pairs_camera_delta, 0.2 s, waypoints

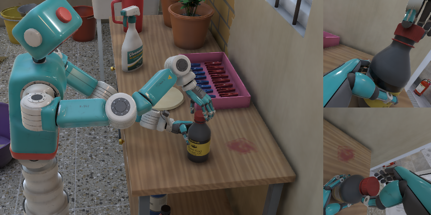R 116 18 1242, -3 83 56, 90 27 -35, 43, tips 10 4 82, 14 57 83, 2 57 82, -9 57 80, -18 58 72. L 111 95 1301, 56 65 -52, -82 34 -46, 63, tips 11 6 82, 14 -67 83, 3 -66 83, -8 -65 81, -18 -62 71. Camera 1673, 3 -83 -56

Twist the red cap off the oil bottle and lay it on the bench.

R: position x=+1 y=-1 z=+1 rotation rx=-0.2 ry=+6.0 rz=+4.1 grip=-12 thumb thumb_x=+0 thumb_y=+5 thumb_z=+0 index index_x=+0 index_y=-8 index_z=+0 middle middle_x=+0 middle_y=-5 middle_z=+0 ring ring_x=+0 ring_y=-5 ring_z=+0 little little_x=+0 little_y=-6 little_z=+0 | L: position x=+0 y=+0 z=+1 rotation rx=+0.1 ry=+0.0 rz=-0.1 grip=-15 thumb thumb_x=-3 thumb_y=-44 thumb_z=-4 index index_x=+0 index_y=+19 index_z=+2 middle middle_x=+0 middle_y=+18 middle_z=-2 ring ring_x=+0 ring_y=+8 ring_z=+1 little little_x=+0 little_y=+0 little_z=+1
